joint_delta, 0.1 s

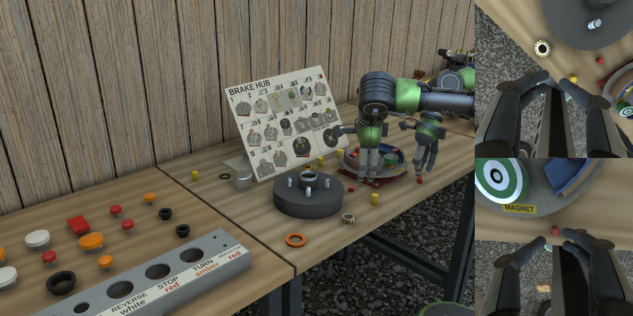R joints -40 -18 99 31 -53 127, 288 13 49, 0 0 -100, -17 -99 0, 25, tips 0 -21 146, 12 20 147, -12 21 147. L joints 21 -14 109 40 -93 94, 380 261 123, 0 0 -100, 38 -92 0, 15, tips 0 17 146, 12 -16 146, -12 -16 146. Torso joints 837. Base. Camera 118 1201 618, 51 -75 -43, -84 -55 -5

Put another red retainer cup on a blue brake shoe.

R498505469509523486499t500500500i500500500m500500500 L500500500500500500501t500500500i500500500m500501500 B500500500
